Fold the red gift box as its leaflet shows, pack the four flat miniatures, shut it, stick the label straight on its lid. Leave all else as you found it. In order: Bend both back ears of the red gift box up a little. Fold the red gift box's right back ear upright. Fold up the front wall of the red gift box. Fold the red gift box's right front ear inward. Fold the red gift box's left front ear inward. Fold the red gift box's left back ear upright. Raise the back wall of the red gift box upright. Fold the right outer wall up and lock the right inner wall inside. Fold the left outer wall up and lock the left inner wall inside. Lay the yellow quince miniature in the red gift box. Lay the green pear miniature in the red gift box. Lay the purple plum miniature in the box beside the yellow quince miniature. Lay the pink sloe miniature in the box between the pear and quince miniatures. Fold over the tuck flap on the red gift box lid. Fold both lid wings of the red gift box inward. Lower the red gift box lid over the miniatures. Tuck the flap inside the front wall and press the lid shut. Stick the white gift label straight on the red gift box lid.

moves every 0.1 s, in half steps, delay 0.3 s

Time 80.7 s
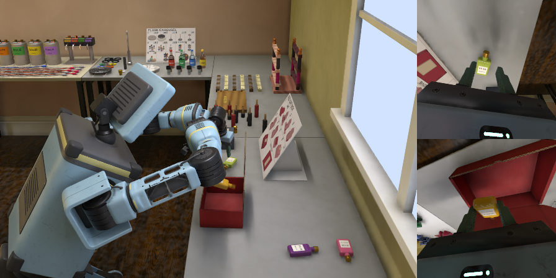C524 R504712625528595487514509599047e496659556 L512728710512596526410500543044e430685710

hold
hold
R502500501
R501500503
hold
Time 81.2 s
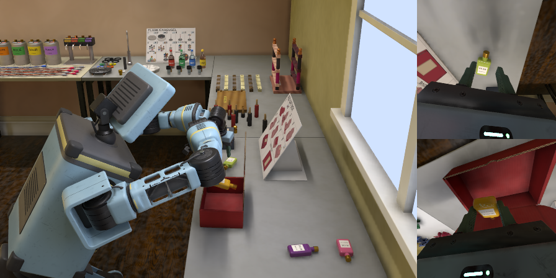C524 R505712625528595488514509599047e496659555 L512728710512596526410500543044e430685710

R500500500
hold
hold
R495534502500502500500 L505530503
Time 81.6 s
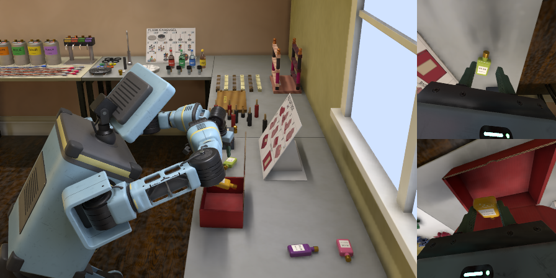C524 R505712625528595488514509599047e496660556 L512728710512596526410500543044e430685710

R489568503e506532505 L510560507
R494586503e506538510 L511570510
R497584501e506538505 L508562511
R496570500 L506554510
R496550500 L506544510502500501460
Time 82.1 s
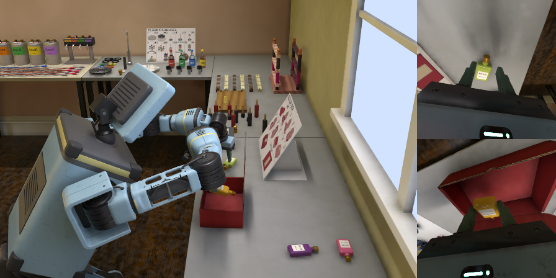C524 R504724626528595487515509598047e497665557 L514739712512596526410500543044e431690709

R497538501 L505522507501500498460
R497538501 L501508503500500500461
R497538501
R496536500
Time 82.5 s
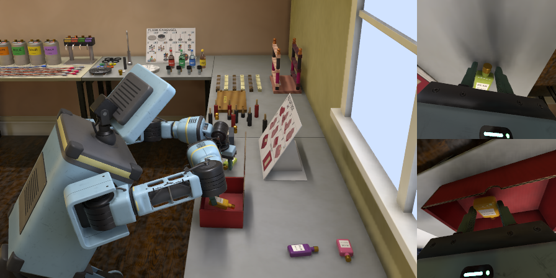C524 R503736626528595487515509598047e498671558 L515748714512596527410499543032e431694707

R498524499502500501490
R501512498501500503490
R501508498498500504490
hold
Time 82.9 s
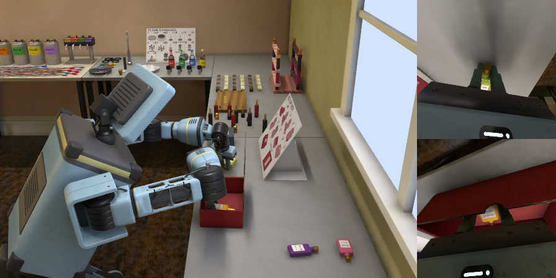C524 R503744626529595488515508598046e498676558 L515748714512596526410500543018e431694707

hold
hold
hold
hold
L503500499
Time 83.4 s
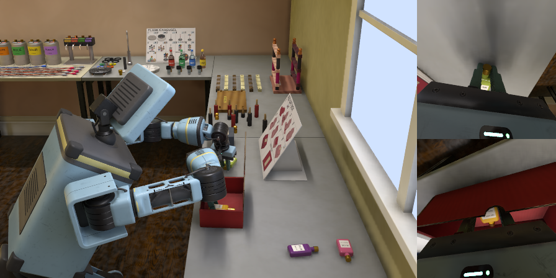C524 R503744626529595487515508598045e498676559 L515748714512596526410500543018e431694707

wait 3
R501506498501500503515 L496468491
L489434483500504500500
L474418480500514500500
R500494500499500502500 L459422483500526500500
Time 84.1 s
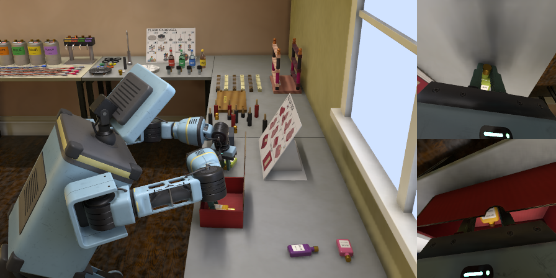C524 R503744626529595488515508598045e498676558 L515747713512596526410499543018e431693707

R499466502e497476501 L452432488500534500500
R500434500500500500484e496458498 L451442490500536500500
R502412492500498500500e499450484 L453446487500538500500
R502412479501496503500e502454467 L456452481499538502500
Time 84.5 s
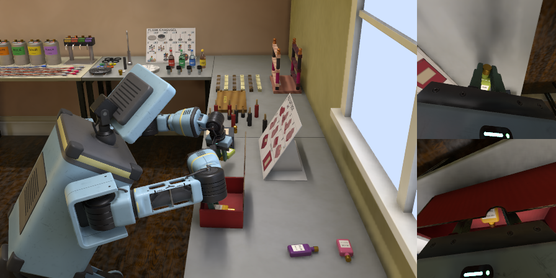C524 R503743626528595487515509598060e498675558 L508730709516596525417500555018e423686715

R507430447504490505500e510466433 L465458472499536502500
R511458418508484506500e515482397 L473468461500536500500
R514478404510480507500e512494378 L483476446500538500500
R515484402509478509500e504506371 L491488436500538500500
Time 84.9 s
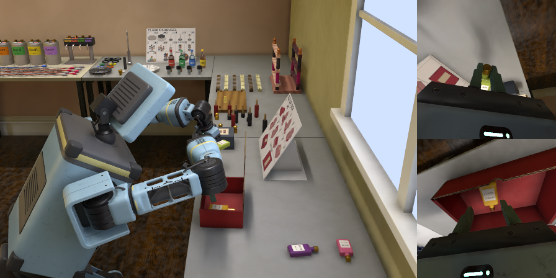C524 R503727624527596489514508599059e498666554 L499720707522596520433500574018e416683721

R520486402509478509500e494510370 L501498424500536500500
R522488403511478510500e482512371 L508506412499536502500
R527488406511476510500 L517514403499536502500
R535488408511474508500 L523520397500536500500
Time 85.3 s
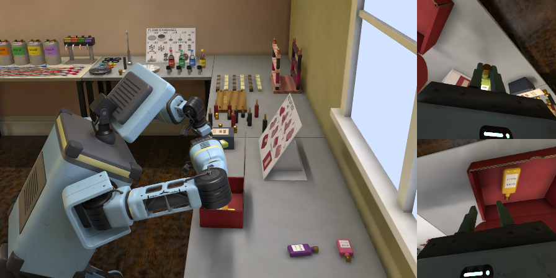C524 R506720604523597499499501600044e500665528 L495714696527596513457500590018e413681722

R546492413513474509500 L524522395501536498500
R555496421513474509500 L523522397500534500500
R570502435510478507500 L522520410500530500500
R584508447507482504500e485514472 L518516428498524499500
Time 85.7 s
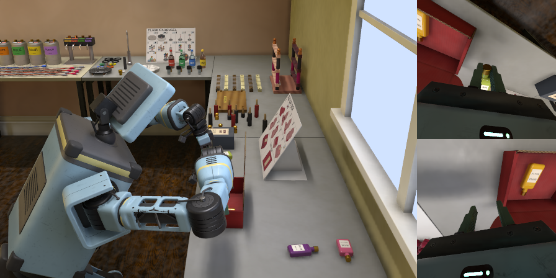C524 R512717583516598512480492598044e494669500 L498717674528596505484500599018e422683716

R594516463504490500500e501506498 L509510462498512499500
R598520477e512506520
R602522486498504495500e523506537
R606524492494510490500e524502544 L499498502500500500500
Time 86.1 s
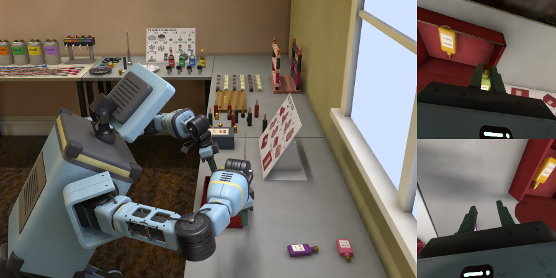C524 R527717567508597522465482592044e488674487 L502721654529596498507500600018e432685708

R607524495491516486500
R607520498490520485500
R610518501487522486500
R608514505488524485500
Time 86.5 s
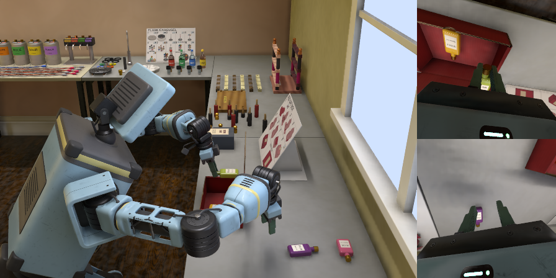C524 R549722563511597521466484593044e492675494 L503722653529596497508500600018e433685707

R593510508488524485500
R573504507489520487500
R542500506493512492500
hold
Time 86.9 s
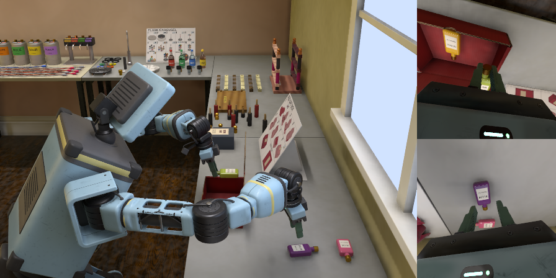C524 R573726562523597511481494598044e499676510 L503722653529596498508500600018e433685707

hold
hold
hold
hold
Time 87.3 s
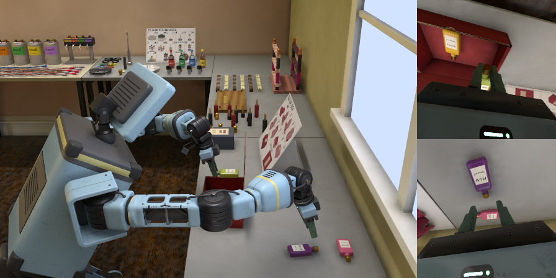C524 R583727563529596503490500600044e501677522 L503722653529596497508500600018e433685707

hold
R501498503
hold
hold
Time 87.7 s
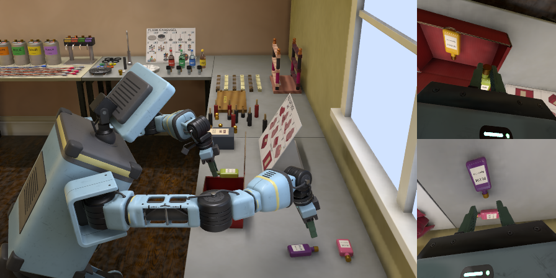C524 R583727563529596503490500600044e501677522 L503722653529596498508500600018e433685707

hold
R507532499 L499526497
R514564498e502526517 L498556495
R518572500e503530524 L498578495
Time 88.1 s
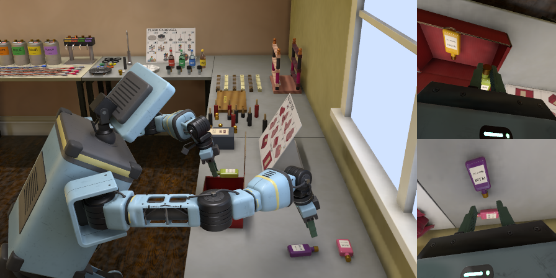C524 R583727563529596503490500600044e501676522 L503722653529596498508500600018e433685707

R518560500e501530528 L499580497
R512554502 L498568499
R512544502500500500460 L500552500
R507528499500500500460 L500542500
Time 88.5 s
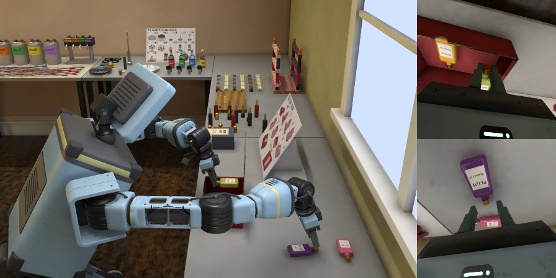C524 R587741563529596503490500600044e502683527 L502737652529596498508500600018e432693707

R502508501500500500465 L500532500
L498518499
R500498500
hold
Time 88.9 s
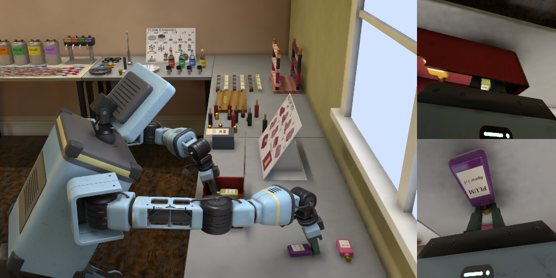C524 R588747563529596503490500600018e502687532 L502746652529596497508500600018e431697707

hold
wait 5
R499498497
hold
R500500500
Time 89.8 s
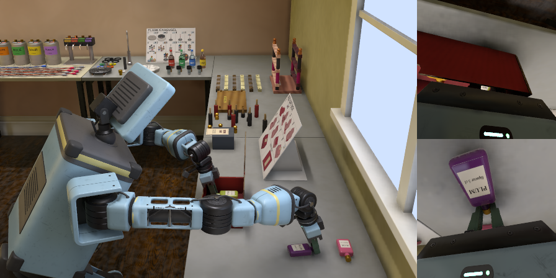C524 R588747563529596503490500600018e502687532 L502747652529596498508500600018e430698707

hold
R500496500
R492474498
R486452497
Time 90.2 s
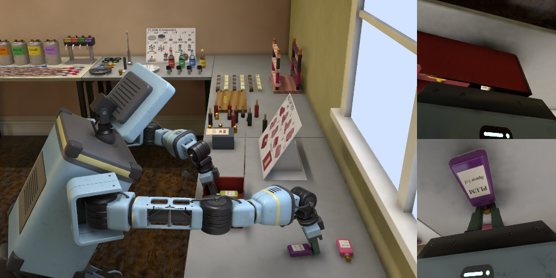C524 R588747563529596503490500600018e502687531 L502747652529596498508500600018e430698707

R483444498
R485452499
R491472500500500500500
R496492500
